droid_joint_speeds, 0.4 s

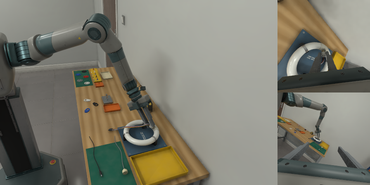R joints 44 24 -15 90 -66 86 -74, 618 -79 321, -13 99 -11, 91 16 38, 128. L joints 126 42 137 101 123 33 -43, 462 773 75, 50 30 -82, 63 52 57, 21. Torso joints 718. Camera 1187 320 767, -77 40 -50, 44 90 3

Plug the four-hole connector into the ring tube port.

[0.00, 0.00, 0.00, 0.00, 0.00, 0.00, 0.00, 0.00, -0.03, 0.02, 0.02, -0.04, -0.02, -0.01, 0.02, 1.00, 0.000]
